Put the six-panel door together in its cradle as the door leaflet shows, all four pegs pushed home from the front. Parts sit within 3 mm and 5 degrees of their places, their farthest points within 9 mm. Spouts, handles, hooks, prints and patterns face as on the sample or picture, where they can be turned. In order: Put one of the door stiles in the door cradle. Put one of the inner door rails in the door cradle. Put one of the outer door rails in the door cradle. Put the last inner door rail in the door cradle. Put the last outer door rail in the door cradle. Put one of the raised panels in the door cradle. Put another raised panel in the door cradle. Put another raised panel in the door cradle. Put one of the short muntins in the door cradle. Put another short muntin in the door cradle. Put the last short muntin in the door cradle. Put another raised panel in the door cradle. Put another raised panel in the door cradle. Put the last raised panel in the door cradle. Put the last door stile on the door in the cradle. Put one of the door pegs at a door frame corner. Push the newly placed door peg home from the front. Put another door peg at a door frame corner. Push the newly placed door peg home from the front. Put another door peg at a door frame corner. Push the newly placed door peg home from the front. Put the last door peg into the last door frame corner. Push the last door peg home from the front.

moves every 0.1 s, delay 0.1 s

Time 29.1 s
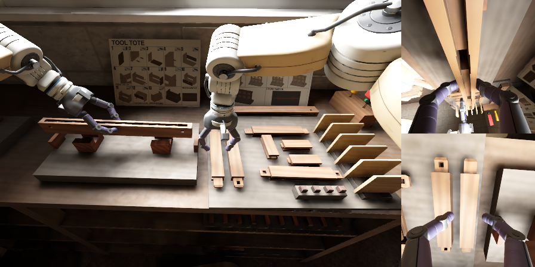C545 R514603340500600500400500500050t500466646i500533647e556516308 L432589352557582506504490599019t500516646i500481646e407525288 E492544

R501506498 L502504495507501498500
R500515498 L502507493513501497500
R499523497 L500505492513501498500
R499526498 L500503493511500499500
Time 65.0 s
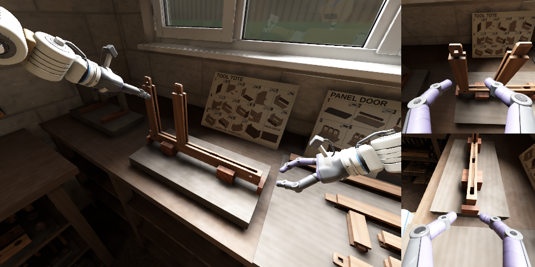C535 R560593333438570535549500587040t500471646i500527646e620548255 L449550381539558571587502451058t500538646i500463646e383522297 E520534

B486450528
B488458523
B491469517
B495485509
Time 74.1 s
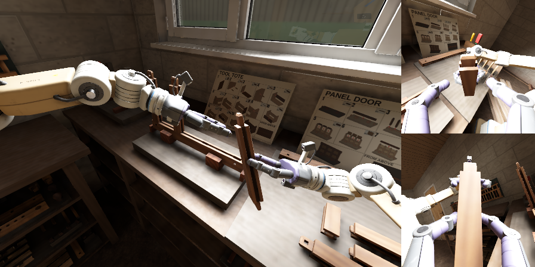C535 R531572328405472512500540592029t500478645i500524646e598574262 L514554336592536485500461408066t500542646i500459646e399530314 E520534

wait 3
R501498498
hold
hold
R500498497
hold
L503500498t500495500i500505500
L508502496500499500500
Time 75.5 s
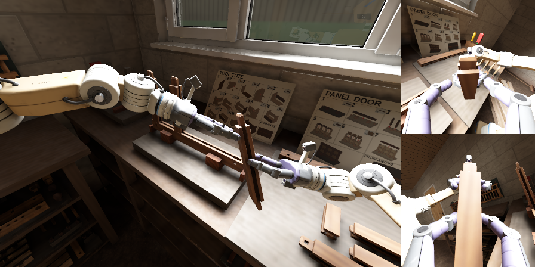C535 R531572328405473512500540592029t500478645i500524646e599573262 L520557334592537486502461408055t500536646i500464646e404530317 E520534

L511503496501499500500t500495500i500505500
Lt500495500i500505500
L501499498t500494500i500505500
Lt500494500i500505500
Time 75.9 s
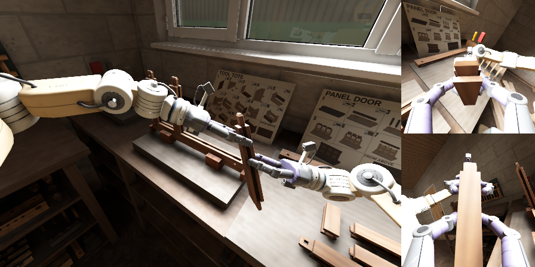C535 R531572328405473512500540592029t500478645i500524646e598573262 L526560333592538487503461408045t500530646i500469646e408531319 E520534

Lt500494500i500505500
Lt500500499i500505500
Lt500498499i500501500
Lt500485495i500519494
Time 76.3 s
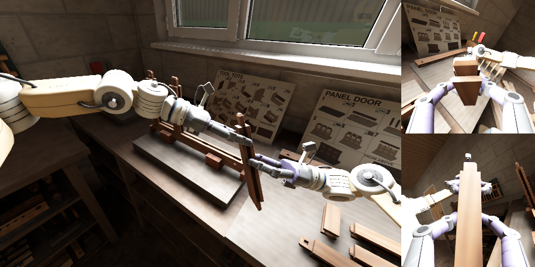C535 R531572328405473512500540592029t500478645i500524646e598573262 L526560333592538487503461408035t500526647i500474647e408531319 E520534

Lt500472489i500535484
Lt500465482i500545473
Lt500466483i500544474
L500498499t500469485i500541478
Lt500467484i500544475
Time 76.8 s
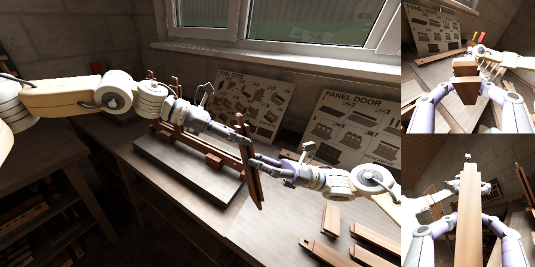C535 R531572328405473512500540592029t500478645i500524646e598573262 L526560333592538487503461408029t500522645i500477645e408531319 E520534

B500503496
B501513484
B503527467
B505539452
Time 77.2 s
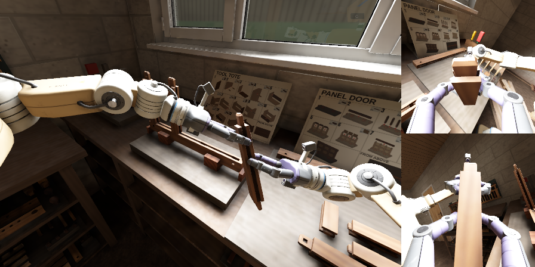C534 R531572328405472512500540592029t500478645i500524646e598574264 L526560333592538487504461408029t500522645i500477645e407531318 E520534

R496498499 B506547442
B507552437
B507552436
B506549439
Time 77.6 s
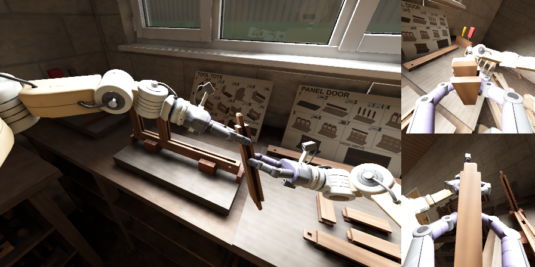C535 R531572328405473512500540592029t500478645i500524646e600573264 L526560333592538487503461408029t500522645i500477645e409531316 E520534

B505539451
B503528465
B502516481
hold
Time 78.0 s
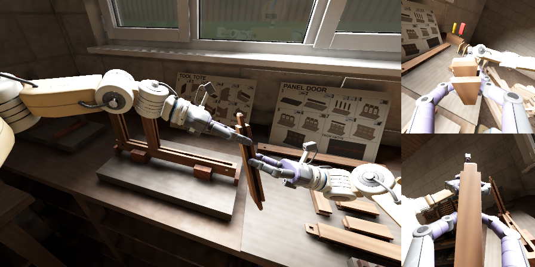C535 R532572328404473512500540592029t500478645i500524646e600573262 L526560333592538487503461408029t500522645i500477645e409531319 E520534

hold
hold
hold
R499498498t500528487i500457476 L499499499
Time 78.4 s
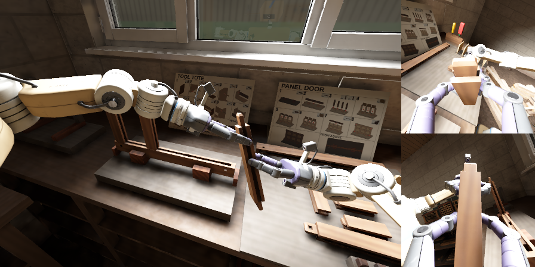C535 R531572328405473512500540592029t500478645i500524646e598574262 L526560333592538487503461408029t500522645i500477645e408531319 E520534

R500498498500500500500t500514495i500477492
Rt500499500i500500501
Rt500498500i500502500 Lt500470486i500541478
Rt500496500i500504500 Lt500476490i500534484
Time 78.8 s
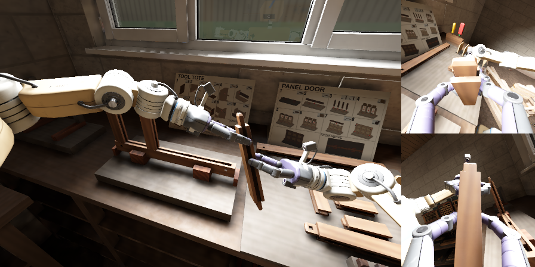C535 R532572328405473512500540592032t500476645i500525646e599573262 L526560333592538487503461408029t500522645i500477645e408531319 E520534

Rt500491500i500508499 Lt500482494i500526491
Rt500490501i500508500 Lt500485495i500522492
Rt500493501
Ri500502501
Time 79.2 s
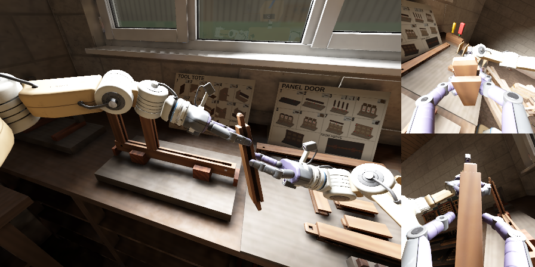C535 R532572328405473512500540592050t500467646i500533646e599573262 L526560333592538487503461408030t500523646i500476646e408531319 E520534

hold
hold
R504500497
R510501496
R523505494500500498500
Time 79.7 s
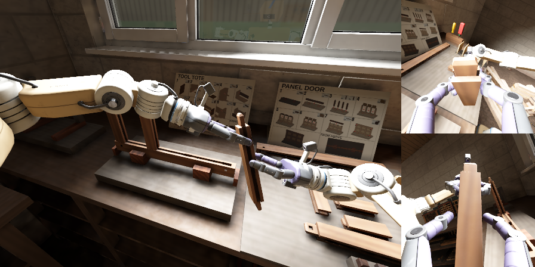C535 R532572328405473512500540592052t500466646i500534647e599573262 L526560333592538487503461408030t500523646i500476646e408531319 E520534

R536509491500500495500
R540511488500499486500 L498497499500498501500
R538511485500497474500 L493495501501494502500
R534511484500496466500 L484491503502488505500
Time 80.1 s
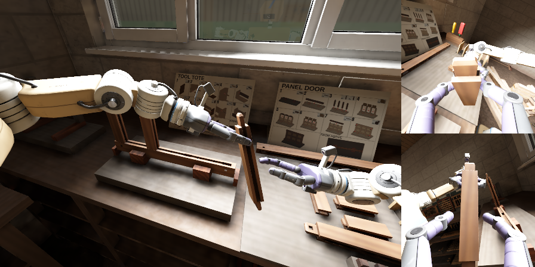C535 R546577325402483512504540592052t500466646i500534647e606567260 L526560333592538488505461408030t500523646i500476646e408531319 E520534

R531511484500497465500 L475487505503481508500
R531512483500497464500 L467483507504474510500t500482494i500525491
R531513482499496464500 L462481509505470512500t500479492i500530487
R530512484499496465500e502455498 L461481510505469513500t500476490i500534484
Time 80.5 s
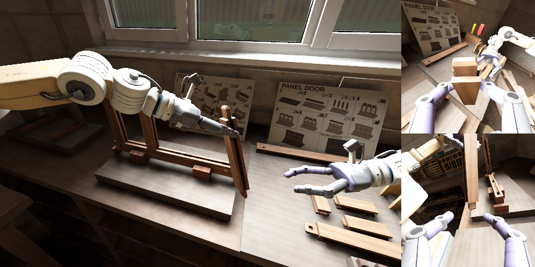C535 R561584319406533507519534592052t500466646i500534647e617548257 L515555337587548515534467412030t500523646i500476646e400524313 E520534

R531513485499497464500e500458496 L461481512505468513500t500473488i500538481
R530513484499497464500e499461496 L462481512506467513500t500470486i500542477
R529513484500496465500e494465498 L462480512506467514500t500467483i500545473e533446481
R530514484500496465500e490469500 L468482518505470513500e538449478
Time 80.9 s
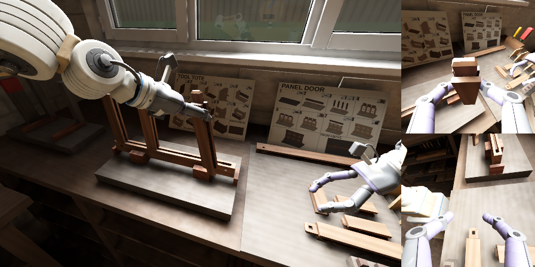C535 R576591313435576503530522593052t500466646i500534647e619530254 L498548343560558555575483436029t500522646i500476646e402506307 E520534

R529514484499497465500e487474503 L477486528504474510500t500468484e539460482
R527516486499497467500e486481507 L488493534503481507500e534478493
R523517489500498471500e484486509 L500502535e524498507
R515516492500498480500e487492508 L506509526
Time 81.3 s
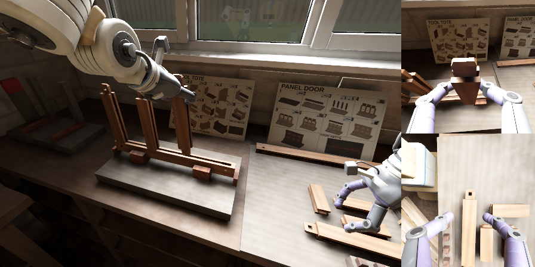C534 R590599307481598500532506594052t500466646i500534647e615519255 L487543355527561575594498467028t500521645i500476646e416490300 E520534

R505515495500499490500 L504513513
R500510497 L501510502
R500504498
L500500498
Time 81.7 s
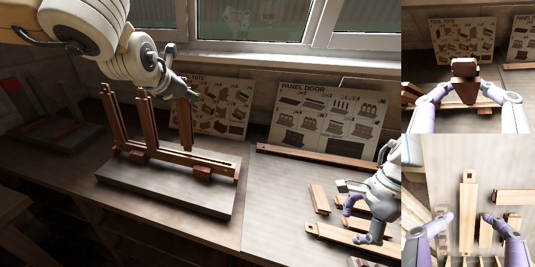C535 R595606305500600500532500595052t500466646i500534647e612518256 L488547363525561575595499469028t500521645i500476646e420492303 E520534

hold
hold
hold
hold
R498499500 L499499499
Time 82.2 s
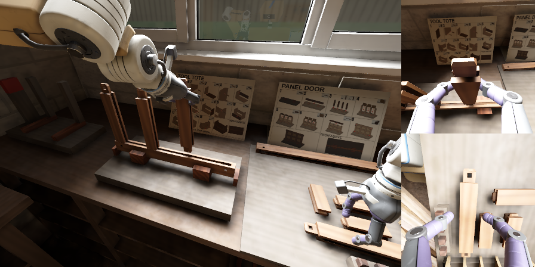C535 R595606305500600500532500595052t500466646i500534647e612518256 L488548363525561575595499469028t500521645i500476646e420493304 E520534

hold
hold
hold
R500506498 L501501497500499501500
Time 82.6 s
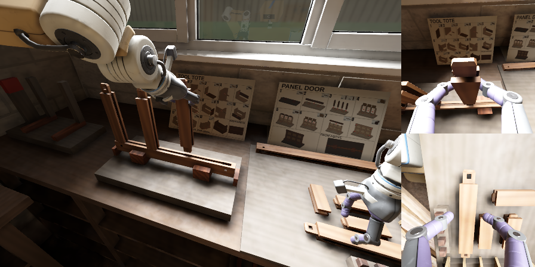C535 R594606305500600500532500595052t500466646i500534647e612518257 L488548363525561575595499469028t500521645i500476646e419493304 E520534

R501515497 L503504496500499502500
R501522497 L503506497499499502500
R501525497 L501506498
R501521499
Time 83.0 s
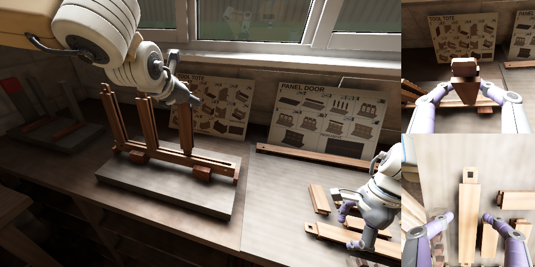C535 R595614305500600500532500595052t500466646i500534647e613522258 L489551362523562575595501470028t500521645i500476646e422492304 E520534

R500516500 L499500498
R499507499
R499501499
hold
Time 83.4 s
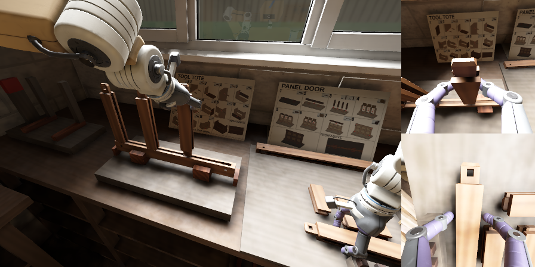C535 R595620305500600500532500595052t500466646i500534647e613527259 L489552362523562575595501470028t500521645i500476646e423493305 E520534

hold
Rt500505500i500495500
hold
Rt500505500i500494500
Rt500505500i500494500
Rt500505500i500494500 L500500498
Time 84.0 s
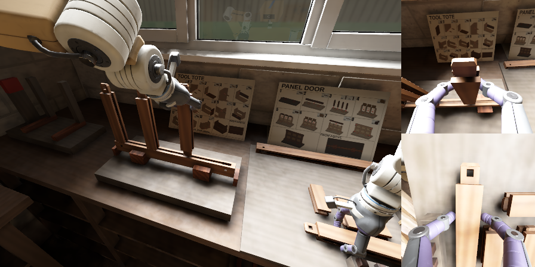C535 R595620305500600500532500595043t500470646i500530647e613527259 L489551362523562575595501470028t500521645i500476646e423493305 E520534

Rt500505500i500494500 L500502498
Rt500505499i500491498 L500505499
Rt500518494i500472489 L499509499
Rt500530486i500457476 L499514499
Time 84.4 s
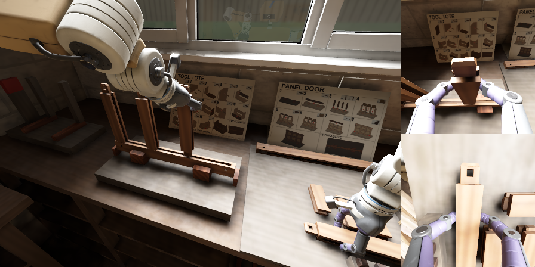C535 R595620305500600500532500595036t500474646i500526647e613527259 L489552362523562575595501470028t500521645i500476646e423493305 E520534

Rt500533483i500454472 L499517499
Rt500534483i500453472 L499516499
Rt500533484 L499515499
Rt500532485 L499512499
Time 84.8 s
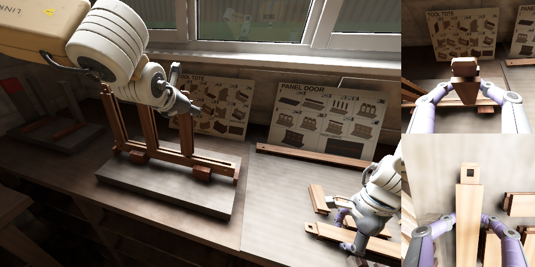C535 R595620305500600500532500595031t500476645i500524646e613527259 L489557362523561575595501470028t500521645i500476646e424495307 E520534

L499509499
L499508499
hold
L499504499
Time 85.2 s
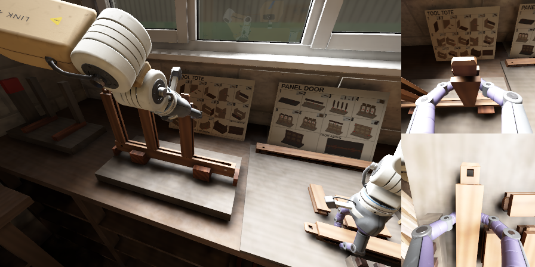C534 R595620305500600500532500595031t500476645i500524646e613527259 L489559363523561576595501470028t500521645i500476645e424496308 E520534

L499501499
L499501499
L499501499500500500500
hold
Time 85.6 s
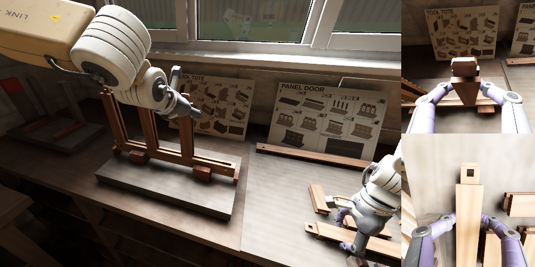C535 R595620305500600500532500595031t500476645i500524646e613527259 L489559362523562575595501470028t500521645i500476645e424496308 E520534

hold
R500492499 Lt500483493i500525490
R500483499 L499500499t500501500i500501500
R499471499 L500499499t500502500i500498500
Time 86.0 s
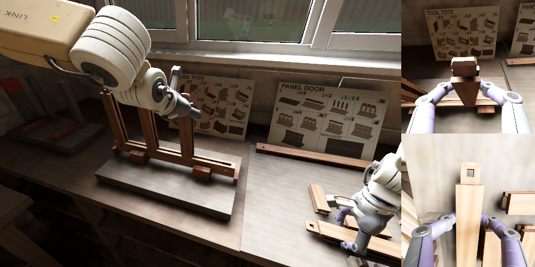C535 R595618305500600500532500595031t500476645i500524646e613526259 L489559362523562576595501470029t500522645i500476646e424496308 E520534

R497461498502498501500e500476491 Lt500504500i500497500
R490464497509490505500 Lt500511500i500491500
R483474495516482509500 L499498497t500521500i500482500
R480482495520478511500 L499494493t500516500i500485500
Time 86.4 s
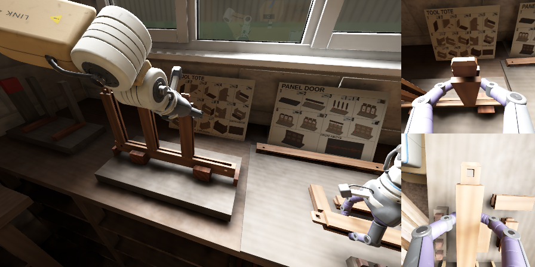C535 R592605304494599510522492597031t500476645i500524646e616518253 L490559362523562575595501470045t500530646i500469646e425496307 E520534

R479487495521477512500 L497489488t500508500i500492500
R479489496521477512500 L494484480i500499500e497485485
R479489496522477512500 L493480473499501499500e492482480
R478488496522476512500 L500485474494506495500e477496489
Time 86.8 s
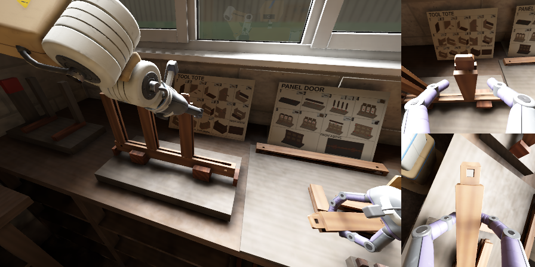C535 R582599304469589534492462592031t500476645i500524646e629522236 L488554356523562575595501470068t500542646i500458646e423492304 E520534

R478489497522476512500 L509495479488512489500e464514502
R478490499521477512500 L515502483484517485500
R478490499522476513500 L518505483481520483500
R478490498522476513500 L520506483480521482500
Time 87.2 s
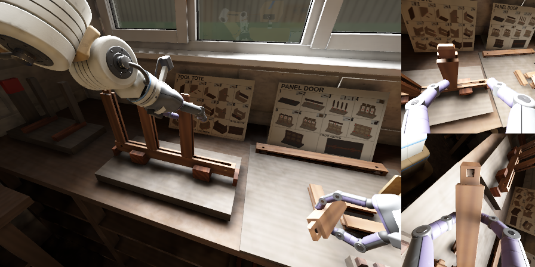C534 R572594303441568543473432568031t500476645i500524646e636532224 L493553346547568556586479454067t500542646i500458646e409495303 E520534

R479490498522477512500 L521505483480522482500
R479490499522477512500 L521506483481522482500
R478490499522477513500e496514519 L521506483481521481500
R478490499522476513500 L522507484480521481500e499534515
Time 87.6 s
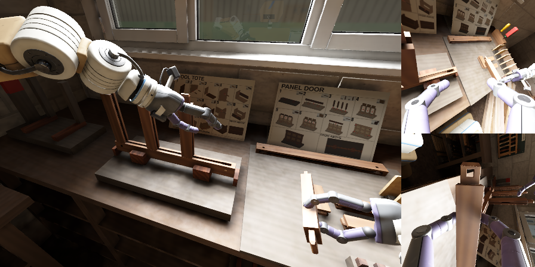C534 R562589303416540535470410531031t500476645i500524646e637541223 L504555338576563516559444442067t500542646i500458646e398512308 E520534

R478489499522477512500 L521507485480521481500
R477489499522477512500 L521508484482519483500
R477490499522477512500 L521509485486516486500
R476489499522477512500 L519507489491509491500
